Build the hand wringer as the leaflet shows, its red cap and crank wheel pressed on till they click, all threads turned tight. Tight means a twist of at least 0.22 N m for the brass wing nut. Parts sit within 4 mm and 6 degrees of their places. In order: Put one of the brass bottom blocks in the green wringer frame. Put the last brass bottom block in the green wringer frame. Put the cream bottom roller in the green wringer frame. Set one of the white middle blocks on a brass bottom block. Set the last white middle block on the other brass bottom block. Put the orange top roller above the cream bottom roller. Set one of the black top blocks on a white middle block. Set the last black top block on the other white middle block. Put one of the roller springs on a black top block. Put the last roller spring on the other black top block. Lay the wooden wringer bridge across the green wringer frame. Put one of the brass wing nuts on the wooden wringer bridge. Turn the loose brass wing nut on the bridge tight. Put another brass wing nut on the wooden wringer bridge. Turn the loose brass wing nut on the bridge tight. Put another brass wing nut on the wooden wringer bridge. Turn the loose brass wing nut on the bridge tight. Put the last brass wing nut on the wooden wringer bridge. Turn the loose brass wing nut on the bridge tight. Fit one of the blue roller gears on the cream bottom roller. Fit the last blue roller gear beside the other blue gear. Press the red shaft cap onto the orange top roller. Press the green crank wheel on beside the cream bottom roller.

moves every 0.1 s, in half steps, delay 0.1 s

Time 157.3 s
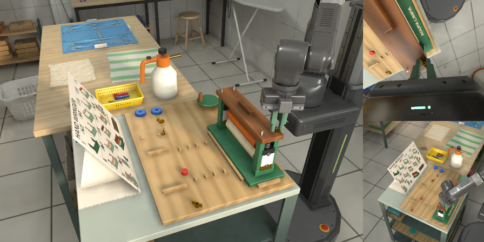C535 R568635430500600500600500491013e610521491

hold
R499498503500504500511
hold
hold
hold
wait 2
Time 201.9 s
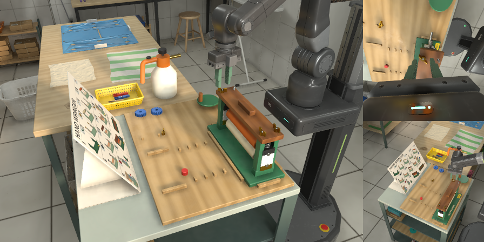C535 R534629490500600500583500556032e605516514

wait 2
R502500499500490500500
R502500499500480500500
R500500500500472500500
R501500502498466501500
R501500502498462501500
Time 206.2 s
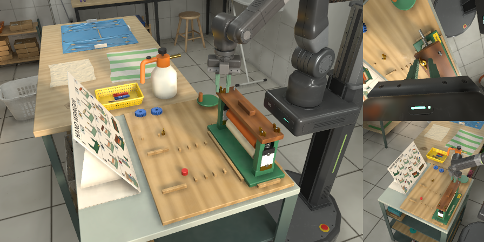C535 R534635490500600500599500488024e602517512

R460452498500504500500
R425458495500506500500
R404470494500508500500
R399480494500510500500
R399490494500510500500
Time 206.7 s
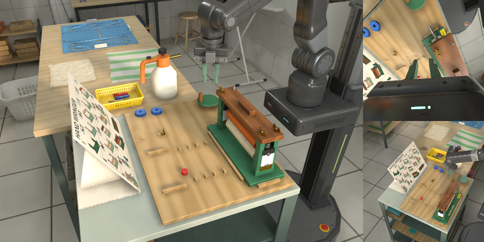C535 R520624489500600500599500484027e596518511

R401502493501508502500
R406524495501510502500
R416548496498510501500
R435570496498510501500
R452584498501510502500
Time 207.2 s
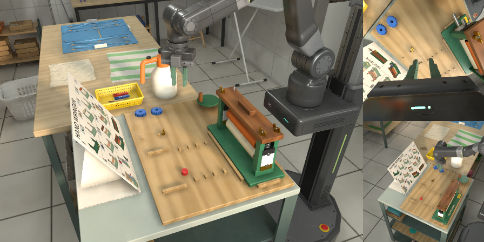C535 R494629488500600500597500475027e575529505

R464592498501510502500
R468596498499508503500
R469598499499508503500
R471596498498508501500
R478586499500508500500
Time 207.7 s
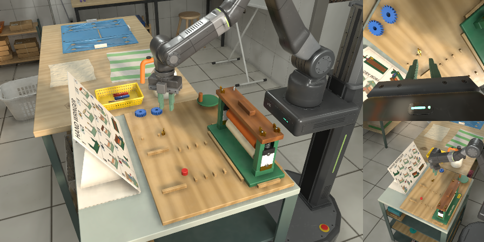C535 R482654487500600500594500467027e557542499

R486576499
R493558500
R498540501
R503520501
hold
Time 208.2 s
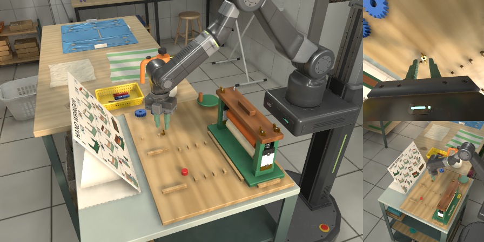C535 R478673487500600500593500463027e547553496

hold
hold
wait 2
R501496502
hold
hold
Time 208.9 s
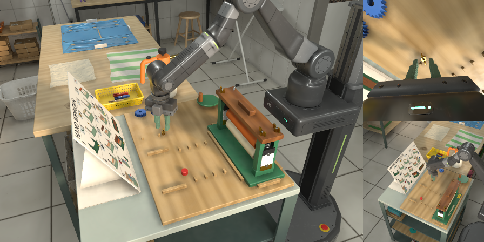C535 R478673487500600500593500463027e547553496

hold
R503506501500498500500
R503514501500496500500
R503520501500496500500
R503520501
R503520501
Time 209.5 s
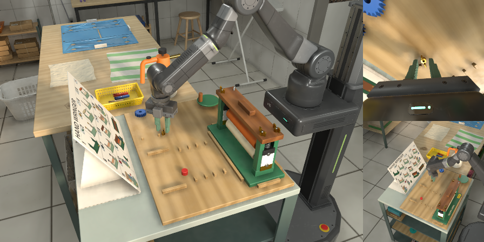C535 R478677487500600500594500466027e546554496

R503518501
hold
hold
R500498500498500501473
hold
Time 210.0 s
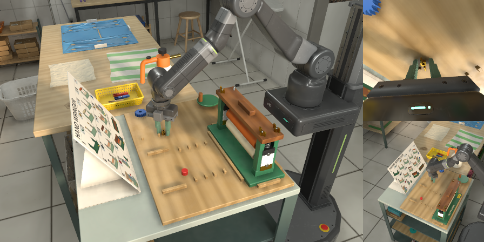C535 R479680487500600500594500466027e545556495

hold
R503498501
R503494501
R503474501
R505452501500498500500
